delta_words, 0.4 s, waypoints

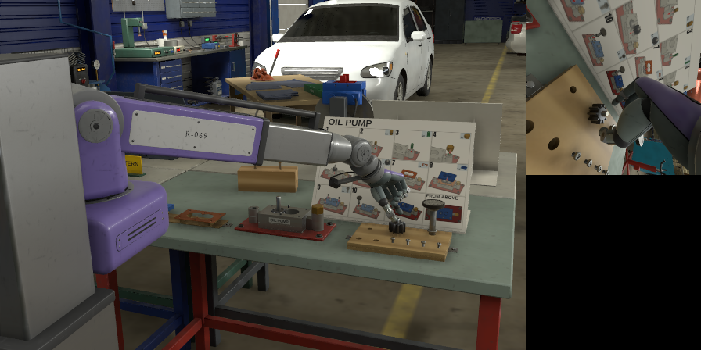R 323 496 1396, 44 87 -19, 41 0 91, 28, tips 15 15 122, 15 80 123, 6 36 87, -8 31 78, -19 32 70. Base. Camera 563, -1 27 96, 100 3 0

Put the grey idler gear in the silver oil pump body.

R left 1 down 7 tipaway 0 close 3t500503500i500496500m500500500r500499499l500500500 B500500500
